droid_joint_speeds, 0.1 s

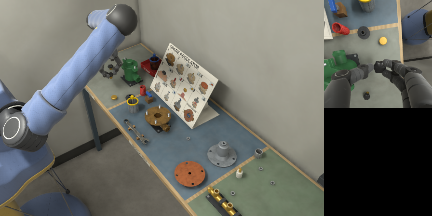R joints 125 10 -120 105 -59 28 26, 702 67 133, -1 0 -100, -92 39 1, 21, tips 0 -22 175, 15 22 177, -15 22 177. Torso joints 567. Base. Camera -140 -1196 1233, 51 52 -68, 70 -72 -2

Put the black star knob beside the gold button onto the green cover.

[0.19, -0.08, -0.24, -0.12, 0.18, 0.19, -1.66, 0.96, 0.000, 0.000, 0.000, 0.000, 0.000, 0.000, 0.000, 0.000, 0.000, 0.000, 0.000, 0.000, 0.00]
